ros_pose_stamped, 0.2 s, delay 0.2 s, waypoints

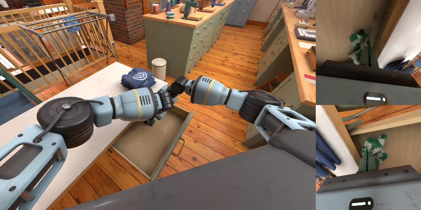R 631 -150 785, 32 40 -86, -70 -52 -50, 3. L 560 -68 792, 44 26 -86, 62 60 50, 3. Base. Head -15 50. Camera 185 -20 1315, 62 -17 -77, -26 -97 0
right_pose: {position: {x: 0.6306, y: -0.1503, z: 0.7846}, orientation: {x: -0.869, y: 0.418, z: -0.060, w: 0.257}}
right_gripper: {position: 0.0028}
left_pose: {position: {x: 0.5602, y: -0.0680, z: 0.7924}, orientation: {x: 0.390, y: 0.882, z: 0.217, w: 0.151}}
left_gripper: {position: 0.0032}
base: {forward: 0.0000, left: 0.0000, turn_left: 0.000}
head: {pan: -0.261, tilt: 0.873}

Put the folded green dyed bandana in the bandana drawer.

right_pose: {position: {x: 0.6059, y: -0.1712, z: 0.7768}, orientation: {x: -0.877, y: 0.420, z: -0.046, w: 0.227}}
right_gripper: {position: 0.0045}
left_pose: {position: {x: 0.5347, y: -0.0887, z: 0.7843}, orientation: {x: 0.396, y: 0.889, z: 0.185, w: 0.138}}
left_gripper: {position: 0.0051}
base: {forward: 0.0003, left: -0.0004, turn_left: 0.000}
head: {pan: -0.258, tilt: 0.868}
